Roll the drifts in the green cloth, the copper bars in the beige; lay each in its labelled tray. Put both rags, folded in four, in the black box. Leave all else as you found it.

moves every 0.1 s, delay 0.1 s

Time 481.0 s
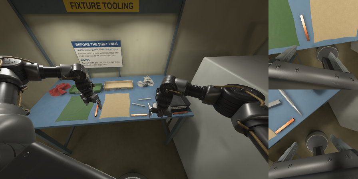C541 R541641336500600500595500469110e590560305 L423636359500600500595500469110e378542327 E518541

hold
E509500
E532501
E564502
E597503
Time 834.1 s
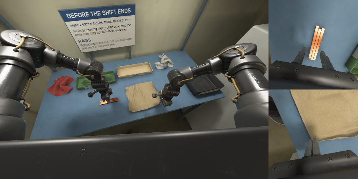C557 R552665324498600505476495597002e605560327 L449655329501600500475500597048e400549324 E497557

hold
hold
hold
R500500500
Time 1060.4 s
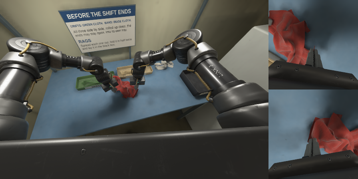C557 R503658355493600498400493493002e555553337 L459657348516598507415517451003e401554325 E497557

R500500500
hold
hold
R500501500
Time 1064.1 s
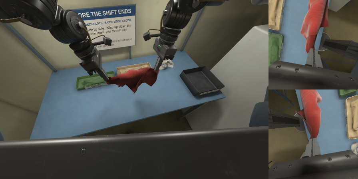C557 R527582335486597482476514596002e594506322 L467583320527596493523486404003e388508308 E497557

hold
hold
hold
hold
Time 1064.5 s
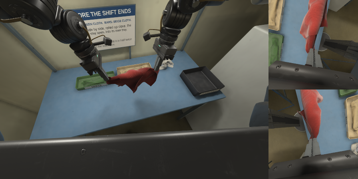C557 R527582335486597482476514596002e594506322 L467583320527596493523486404003e388508308 E497557

hold
hold
hold
hold
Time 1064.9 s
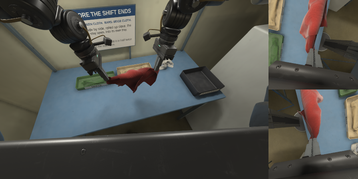C557 R527583335486597482475514596002e594506322 L467583320527596493523486404003e388508308 E497557

hold
hold
hold
hold
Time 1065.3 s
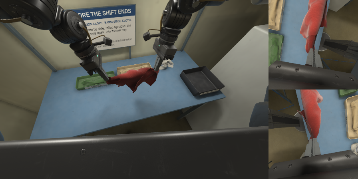C557 R527582335486597482475514596002e594506322 L467583320527596493523486404003e388508308 E497557

hold
hold
hold
hold
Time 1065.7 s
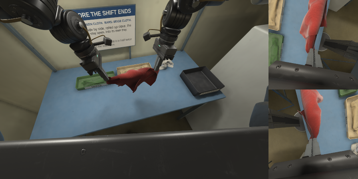C557 R527582335486597482475514596002e594506322 L467583320527596493523486404003e388508308 E497557

R503503478 L507503479499500502500
R504502465e513498494 L511503467499500504500
R497488500501500500500e493479491 L503488502501500504500
R487471549501501500500e463462490 L490470550502500502500
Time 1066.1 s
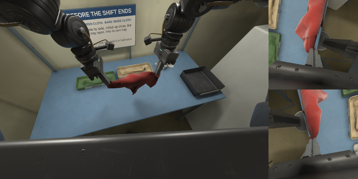C557 R528583327486598483475513596002e596503319 L469583312523597493524487404003e392505309 E497557

R479463579502501500500e444463494 L479463578e507481492
R477468580503500500500e439477499 L476470578501500500500e517475493
R482477566 L481477566e523478497
R497499518498500499500 L497498520498500500500
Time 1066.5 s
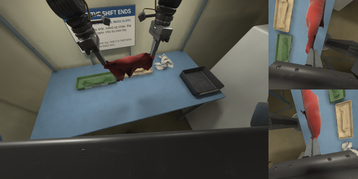C557 R521569356485598484476512596002e572493318 L463570341523597493523488404003e399497306 E497557

R514526458491501498500 L514526459492500499500
R523546419486501497500 L523545420487500497500e475534509
R523538416483500496500 L522537416483500495500e478538510
R518521428479499495500 L517521428479500494500e485536510
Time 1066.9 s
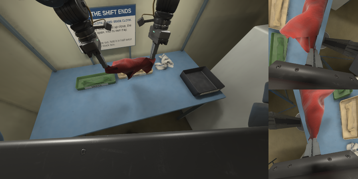C557 R524581340489595472477525594002e584501322 L466581325526595481523475406003e391508311 E497557

R510508452482499495500 L508509452482500496500
R503503478 L502503479490500498500
R501501494497500499500 L501501495
hold
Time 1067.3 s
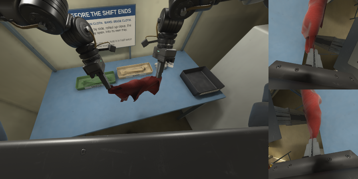C557 R529584323493589454478543587002e588504322 L471584308530588464522456413003e390515312 E497557

hold
hold
hold
hold
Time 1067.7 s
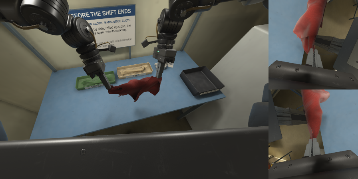C557 R529584323493588454478544587002e588504323 L471584308530588463522456413003e389515312 E497557

hold
hold
hold
hold
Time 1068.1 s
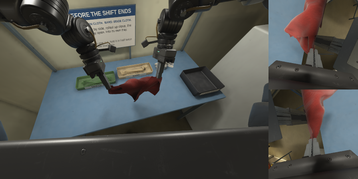C557 R529584323493588454478544587002e588504323 L471584308530588463522456413003e389515312 E497557

hold
hold
hold
hold
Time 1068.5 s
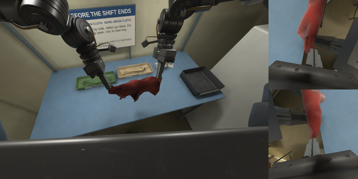C557 R529584323493588454478544587002e588504323 L471584308530588463522456413003e389515312 E497557

hold
hold
hold
hold
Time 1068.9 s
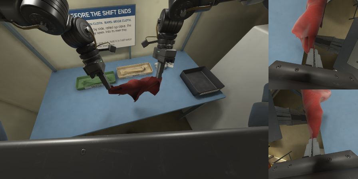C557 R529584323493588454478544587002e588504323 L471584308530588463522456413003e389515312 E497557

hold
hold
hold
hold
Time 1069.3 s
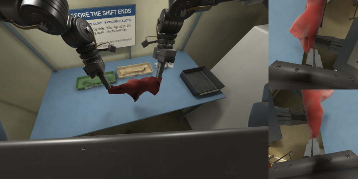C557 R529584323493588454478544587002e588504323 L471584308530588463522456413003e389515312 E497557

hold
hold
hold
hold
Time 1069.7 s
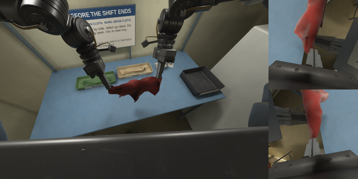C557 R529584323493588454478544587002e588504323 L471584308530588463522456413003e389515312 E497557

hold
hold
hold
hold
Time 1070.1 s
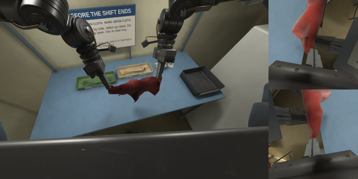C557 R529584323493588454478544587002e588504323 L471584308530588463522456413003e389515312 E497557

R500503502501500500500 L499502501501500500500
R498515510505500502500 L496515509505500502500
R497528520509501503500 L493529519509500504500
R497535525511501504500e504516507 L492535524511501505500
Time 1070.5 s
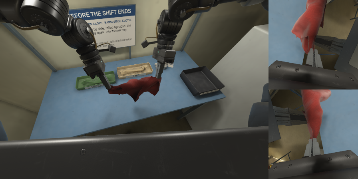C557 R528588326492590458477539589002e589507325 L470588311529590468522461411003e390516314 E497557

R497536527512500505500e505516506 L492535525512501505500
R496536526513500505500e505518507 L491535525512500505500
R496534524513501504500e505520507 L491534523512500504500
R497533519512501503500e505519506 L493534519512500504500
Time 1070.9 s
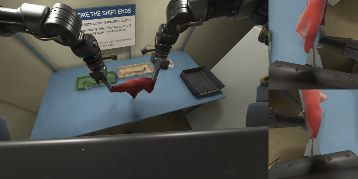C557 R526603336485595474476522594002e590515327 L466603321522596483524478405003e393522317 E497557

R498532515510500503500e504518505 L495533514511500503500
R498531513510500502500 L497531512510500503500
R498532512510501502500 L497531511510500503500
R497532511510500502500 L497532511510500503500
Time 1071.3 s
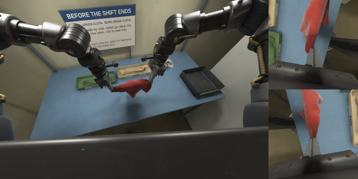C557 R525616343481598488476507597002e591523330 L465617327518598497524493403003e395529320 E497557

R498531510510500502500 L497531510509500502500
R499527503508500502500 L498527504507500502500e507516506
R502526496506500502500 L500526496506500502500e508515506
R503524493505500501500 L502524492506500501500e508516505
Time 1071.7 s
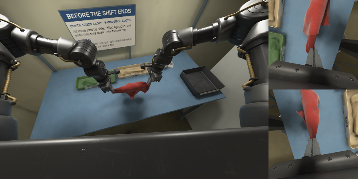C557 R524629345478598499476495597002e592532331 L464630330515598509524505403003e398537322 E497557

R503524492505500501500 L503523491505500501500
R502523492505500501500 L501523492505500501500
R502523493505500501500e504515501 L501523493504500501500
R501522499e499515502 L500522499503499501500
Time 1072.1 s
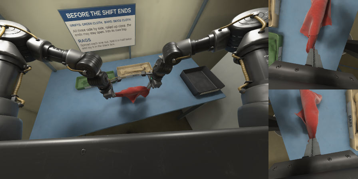C557 R525638342477597506476488596002e594539332 L464639327514598516523512404003e401544325 E497557

R499521504e495514503 L498521505
R498520507 L497520507
R498520508 L497520508
R498520508 L497520508
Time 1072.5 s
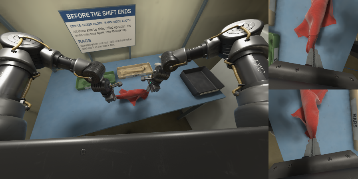C557 R525648344476597507476487596002e592546333 L464648328514597518524514404003e401552325 E497557

R499519508 L497519508
R499516509 L498516509499500500500
R498513510499501500500 L497513510
R497511511 L497512511499500500500
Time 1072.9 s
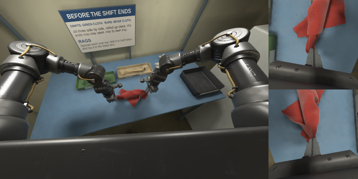C557 R524655347476597507476487596002e589552334 L463656332514598517524513404003e400558324 E497557

R497512512499500499500 L496512512499500500500
R497512511499500499500 L497511512499500500500
R498511511499500499500 L497511511499500500500
R499507507 L498507506499500500500
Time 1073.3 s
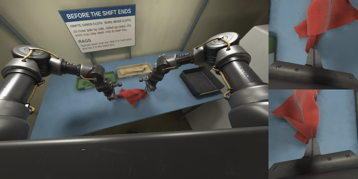C557 R523660352477597505476489596002e586556334 L462661337514598515524511403003e400561323 E497557

R500502502500500500500
hold
hold
hold
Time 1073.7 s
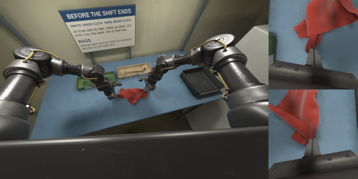C557 R522661353477597505476490596002e585556335 L462662338514598514523511403003e399561323 E497557

hold
hold
hold
hold
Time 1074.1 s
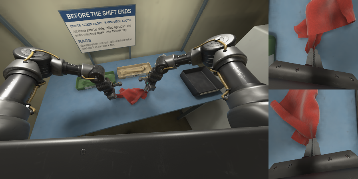C557 R522661353477597505476490596002e585556335 L462662338514598514523511403003e399561323 E497557

hold
R500501500 L500501500500500500510
L499502500500500500507
hold
hold
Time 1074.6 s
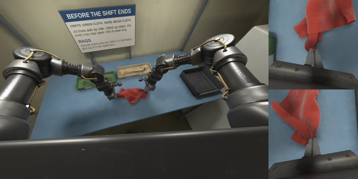C557 R522661353477597505476490597002e585556335 L461662338514598514523511403009e399562323 E497557

L501500500500500500511
hold
hold
L500501500
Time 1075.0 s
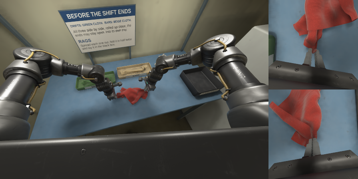C557 R522661353477597505476490597002e585556335 L461662338514598514523511403020e399562323 E497557

L500501500500500500510
hold
hold
hold
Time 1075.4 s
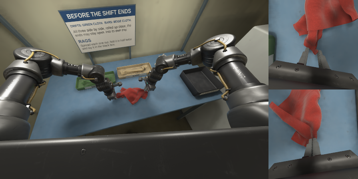C557 R522661353477597505476490597002e585556335 L462662338514598514523511403030e399562323 E497557

L500497498499500500500
L502488495496501500500
L503481493494502501500e504482504
L504479492493502501500e507478505
L509483491494502501500e510485505
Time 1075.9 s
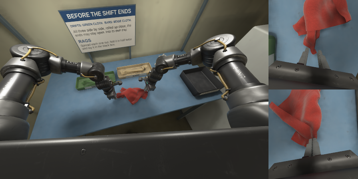C557 R522661353477597505476490597002e585556335 L463657336514599508522505402030e401556324 E497557

L519491490496502502500e519495507
L528498489499502502500e529501509
L532501489500503502500e535501510
L532501489500503502500
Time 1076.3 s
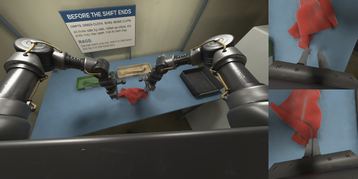C557 R522662353477597505476490596002e585557335 L471654332512599503519501402030e412555328 E497557

L531500489
L528501491500502501500
L521505495
L516506499500500501500
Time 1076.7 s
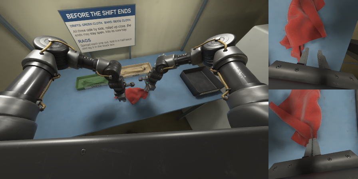C557 R522661353477597505476490597002e585556335 L483653328510599503515501401030e424556330 E497557

L514506500
L514506499
L514506499499500501500
L511505500
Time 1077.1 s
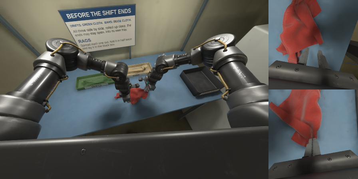C557 R522661353477597505476490597002e585556334 L490656327509600503516501401030e431558330 E497557

hold
L501501500
hold
hold
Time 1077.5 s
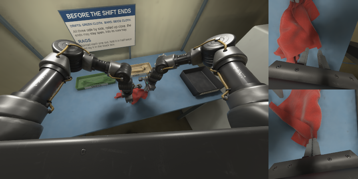C557 R522661353477597505476490596002e585556335 L492657328508600502516501401030e433559330 E497557

L502505500500495501500
L504510501499489503500
L505512501499487504500
L505512501499487504500e516508498
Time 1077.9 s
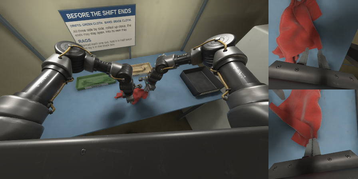C557 R522661353477597505476490597002e585556335 L493659328505600502526500403030e437562330 E497557

L504512501499487503500e516507498
L504512501499487503500
L502510500499492502500
L501507500
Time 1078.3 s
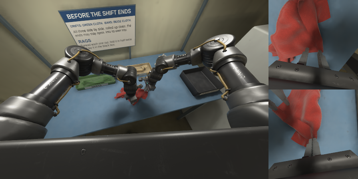C557 R522662353477597505476490597002e585556335 L495665328500600501543500410030e442565329 E497557

L500507500
L500507500
hold
hold
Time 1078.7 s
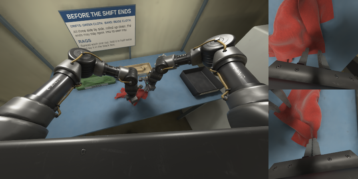C557 R522662354477597505476490596002e585556335 L495666329500600500544500410030e442567329 E497557

L500505500499500500493
hold
hold
L499505500501500501500
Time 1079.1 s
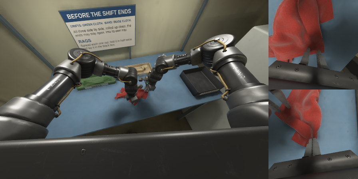C557 R522662354477597505476490596002e585556335 L495666328501600499544499410023e442567329 E497557

L499505500501500501496
hold
L498505501
hold
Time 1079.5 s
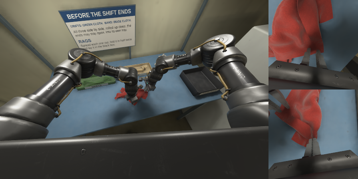C557 R522662354477597505476490596002e585556335 L495666328500600499544499410020e442567329 E497557

L498505501500500501494
hold
hold
hold
L498505501501500500495
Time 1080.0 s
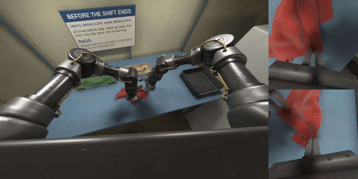C557 R522662354477597505476490596002e585556335 L495666328500600499544499410014e442567329 E497557

hold
hold
hold
L498505501500500501497
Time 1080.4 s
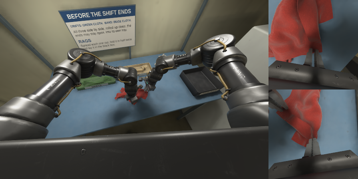C557 R522661354477597505476490596002e585556335 L495666328501600500544499410009e442567329 E497557

hold
L499505501500500501505
hold
L499505501500500501495
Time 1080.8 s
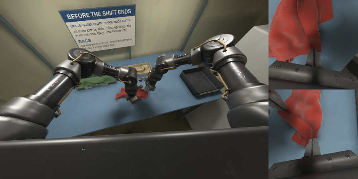C557 R522661354477597505476490596002e585556335 L495666328500600499544499410002e442567329 E497557

hold
L499505500
hold
hold
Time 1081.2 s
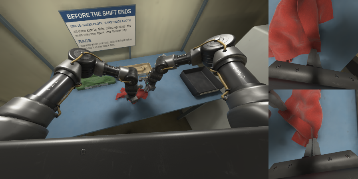C557 R522661354477597505476490596002e585556335 L495666329500600499544499410000e442567329 E497557

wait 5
L497502500501500500500
L496496500501501498500
L495490499501502497500
L495487499501502497500
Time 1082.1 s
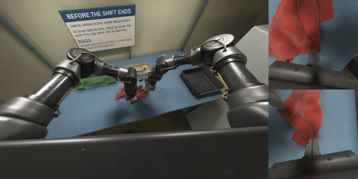C557 R522662353477597505476490597002e585556334 L494665328502600500543499410000e439565329 E497557

L495486498501501497500
L495486498501501497500
L497489499
L498495500500501499500
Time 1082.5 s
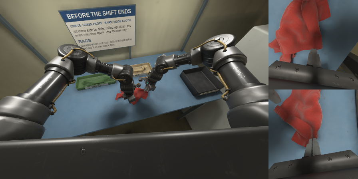C557 R522661353477597505476490596002e585556335 L492659327506600502541499409000e433562330 E497557

hold
hold
hold
L503502499500496502514
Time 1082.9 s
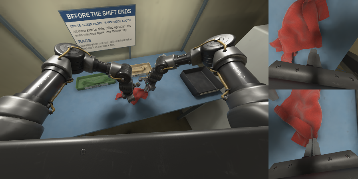C557 R522662353477597505476490597002e585556335 L492658328507600502540499409000e433562330 E497557

L506504498500492503529
L507504497500490503500
L506504498500489503534
L507504498500489503500
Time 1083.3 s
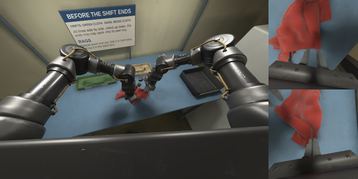C557 R522662353477597505476490597002e585556335 L494660327502600502552501415038e439563329 E497557

L506504498500490503500
L506506497499492502500
L505508498499493501500
L505509498500494500500e507503499
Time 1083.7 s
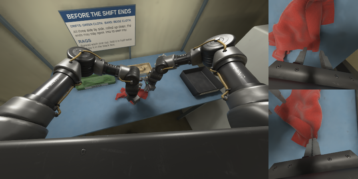C557 R522662353477597505476490597002e585556335 L497662326499600501563502422043e443566328 E497557

L504508498500495500500e506503499
L502507499500497500500
R500500500 L501506499
L500505500
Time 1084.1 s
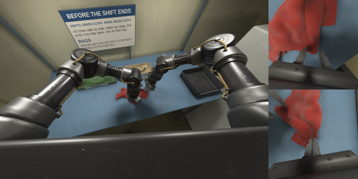C557 R522661353477597505476490596002e585556335 L498665325499600501567502426043e445567328 E497557

L500505500
L500506500
L500505500
L500503500
